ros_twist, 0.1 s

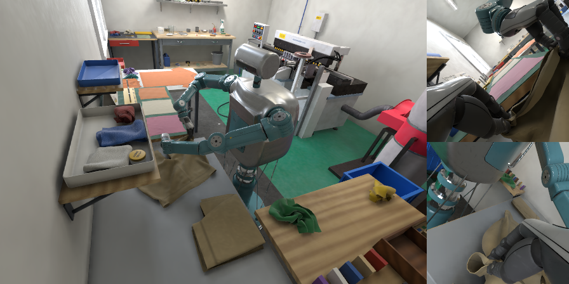R 342 -243 64, -2 10 -99, -17 98 11, 0, tips 13 39 124, 22 48 125, 3 49 125. L 514 -210 60, 0 -47 -88, 0 88 -47, 0, tips 16 -38 125, 22 -51 126, 8 -50 126. Base. Camera 678 831 860, -35 -73 -59, -92 38 7

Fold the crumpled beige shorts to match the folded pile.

right_twist: {linear: {x: 0.000, y: 0.000, z: 0.000}, angular: {x: 0.00, y: 0.00, z: 0.00}}
right_gripper: {position: 0.000}
right_thumb: {thumb_x: 0.000, thumb_y: 0.000, thumb_z: 0.000}
right_index: {index_x: 0.000, index_y: 0.000, index_z: 0.000}
right_middle: {middle_x: 0.000, middle_y: 0.000, middle_z: 0.000}
left_twist: {linear: {x: 0.014, y: 0.000, z: -0.052}, angular: {x: -0.04, y: -0.04, z: 0.22}}
left_gripper: {position: 0.000}
left_thumb: {thumb_x: 0.000, thumb_y: 0.000, thumb_z: 0.000}
left_index: {index_x: 0.000, index_y: 0.000, index_z: 0.000}
left_middle: {middle_x: 0.000, middle_y: 0.000, middle_z: 0.000}
cmd_vel: {linear: {x: 0.000, y: 0.000}, angular: {z: 0.00}}
